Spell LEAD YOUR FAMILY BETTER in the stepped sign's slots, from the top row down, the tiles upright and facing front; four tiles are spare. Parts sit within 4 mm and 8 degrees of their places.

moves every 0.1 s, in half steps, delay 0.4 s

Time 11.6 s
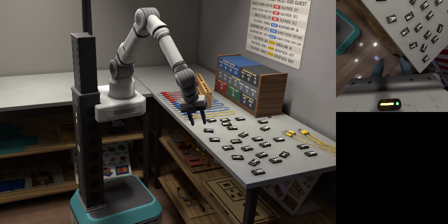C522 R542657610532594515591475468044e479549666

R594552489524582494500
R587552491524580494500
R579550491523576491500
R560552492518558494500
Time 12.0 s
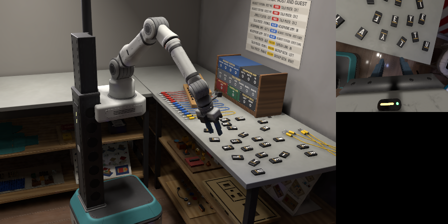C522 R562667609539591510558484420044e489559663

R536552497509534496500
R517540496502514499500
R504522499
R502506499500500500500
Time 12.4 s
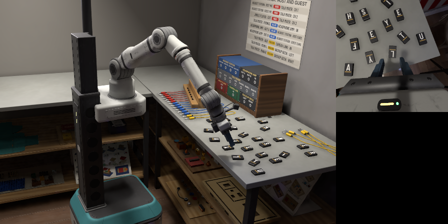C522 R579678607546589502509497400044e499569661

hold
hold
hold
R500502500
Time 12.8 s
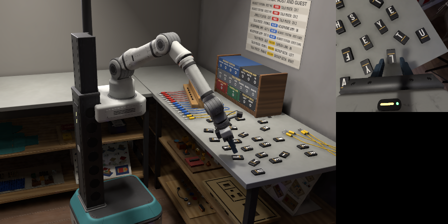C522 R582685607547588499499500400044e503576660

R502514500500498500500
R505530503500496500500
R507540504500496500500
R508542502500496500500
R504534499
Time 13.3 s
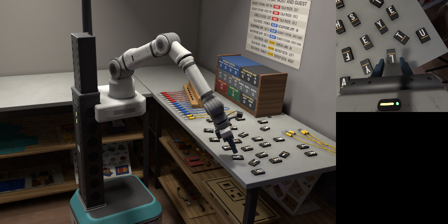C522 R582685607547588500499500400044e503576660

R504522499
R502510500
hold
hold
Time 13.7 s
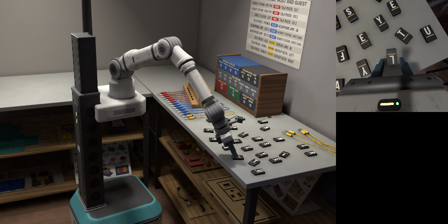C522 R584692608547588501502500400044e505581658

R500502500500500500478
hold
hold
hold
hold
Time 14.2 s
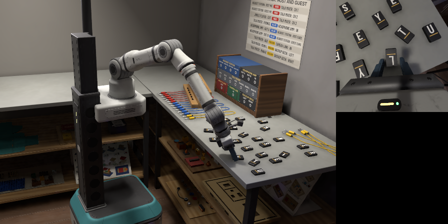C522 R584695607547588501502500400044e506583658

hold
hold
hold
R500486500
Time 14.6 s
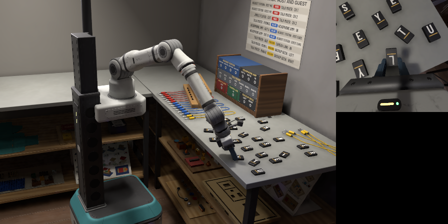C522 R584695607547588501502500400031e506583658

R501472502500500500500
R503464513496496499500
R504472532490490498500
R511478563484482498500
R514480592479472501500
R516478617474466504500
R515480628472464505500
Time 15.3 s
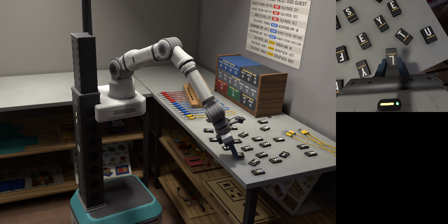C522 R584691608547588501503499400031e505580659

R516482634472464505500
R514484633470464505500
R512482633470464503500
R510482632470464503500
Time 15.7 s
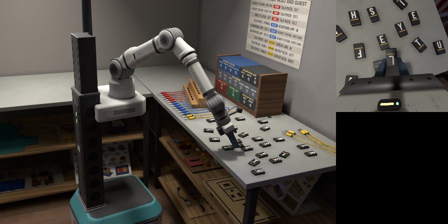C522 R587686625547588497520486403031e507570669

R510482632470462503500
R510482632468462502500
R510480632469462500500
R508480632469464500500
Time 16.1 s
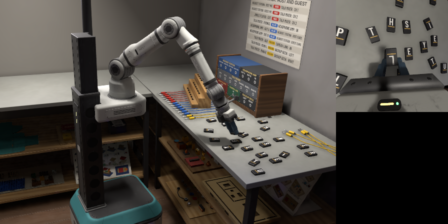C522 R589683651547588490543467416031e509560686

R506480631467464500500
R503480633467462500500
R503478635468462498500
R501476634468462496500
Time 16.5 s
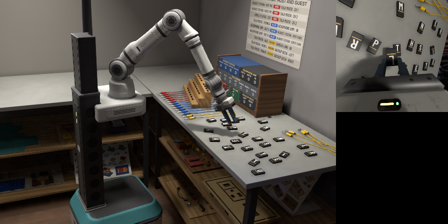C522 R591679677549586483563452439031e510553703

R499476634468462496500
R497476633466462496500
R495476633468462496500
R493476634468462496500
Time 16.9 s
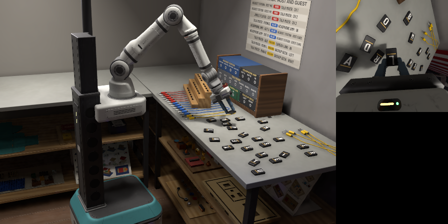C522 R592675704555581478575441469031e509549720

R489474633468462496500
R486474635466462496500
R485474634468464494500
R481476633468466494500
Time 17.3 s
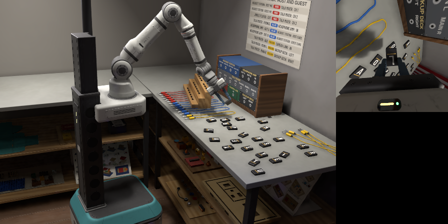C522 R592670731563573475576436504031e506548736

R477478632470466497500
R474478634470464497500
R470476633470464497500
R469476632470466495500
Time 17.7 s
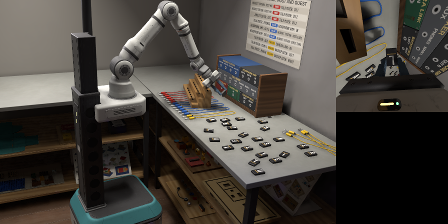C522 R589665757572566477569438538031e501548751

R465476631470468495500
R463478631472466495500
R459478630472466495500
R457478629472466495500
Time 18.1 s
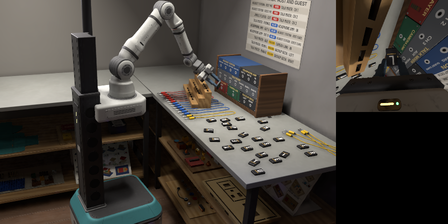C522 R584660784579559481555447565031e495549764

R454480631470466495500
R453482630470464497500
R451486630470464497500
R449488627470464495500
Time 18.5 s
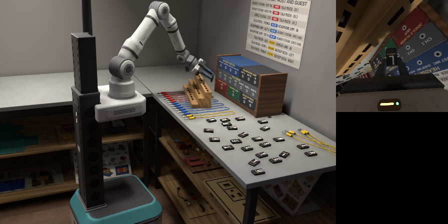C522 R577656810584553489536461585031e488551775

R452490616472466495500
R459494597474470496500
R471498567480478497500
R481504541488486499500
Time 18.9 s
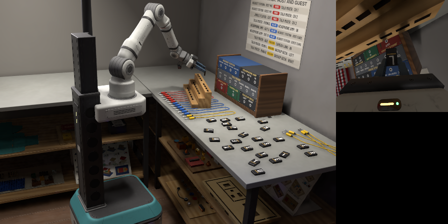C522 R567652836587549499513480597031e481555785

R493510519
R499518504498500500500
R500518498
R500512500
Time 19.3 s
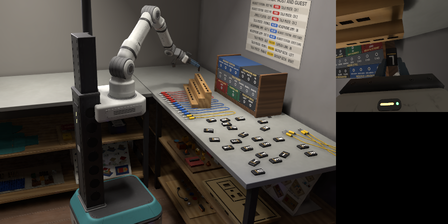C522 R559651856588547508493497600031e476559792

R500502500
hold
hold
R505504497498498501500
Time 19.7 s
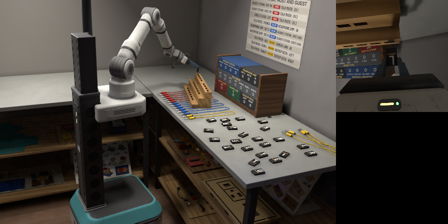C522 R558654858588547508491500600031e476561794

R510510494
R510518494
R503522497
R498524500
R498524500
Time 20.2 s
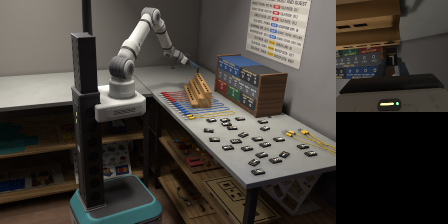C522 R558655858588547508490500600031e476562794

R500522500
R500518500
R500510500
hold
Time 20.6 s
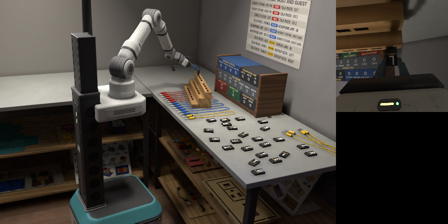C522 R559659857588548508490501599031e478564795

hold
R500502500500500500510
R500502500500500500504
hold
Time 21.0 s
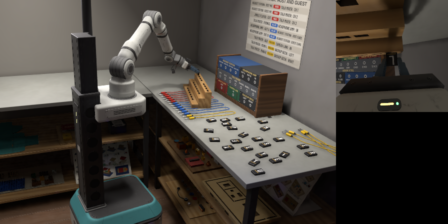C522 R559663857588547508490501599031e479566797

hold
R492488498
R480472497
R471462491500498502500
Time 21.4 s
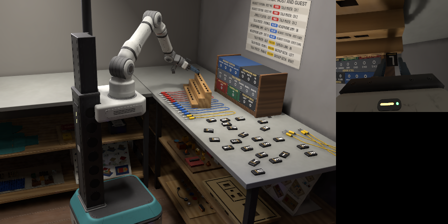C522 R559663857588547508490501599035e479566797

R472460481501494504500
R489466456503490511500
R510472420504488517500
R528484389502486523509
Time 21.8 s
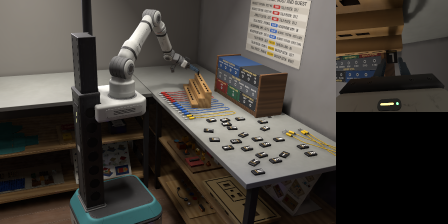C522 R557660857588547509490501599035e477564796

R540498376499486527500
R547510372499488529500
R553518373499490529500
R553522371497492528500
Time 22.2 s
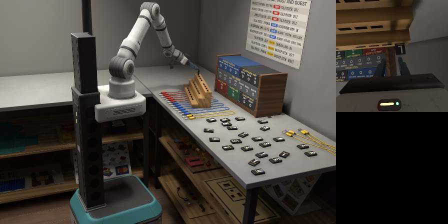C522 R556654846582554515483498598035e476553786

R551524371497492528500
R549524372497492526500
R547524370500494525500
R546524369498494522500
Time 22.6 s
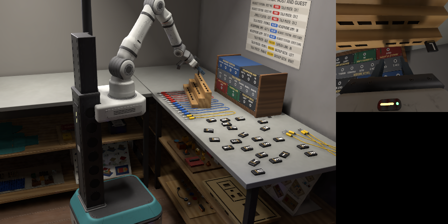C522 R565656821569569522475495597044e482543768

R542524368498494522500
R540524366499494520500
R538524365499494520500
R536522365499494518500
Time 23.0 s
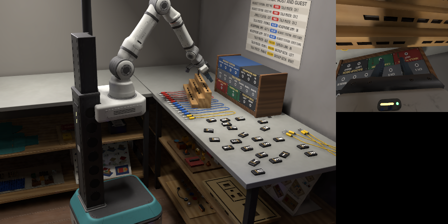C522 R575661795554581524472491595044e490541754

R532522364499494518500
R532520364499492518500
R531522363498492516500
R531522363496492516500
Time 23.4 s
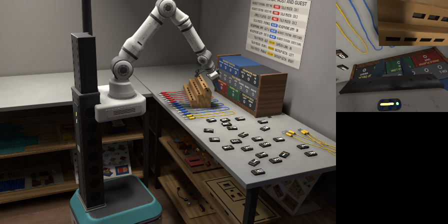C522 R583665769540588526469487594044e499543740

R529520363495494513500
R529520363495494513500
R527522362493494513500
R525522360493492513500
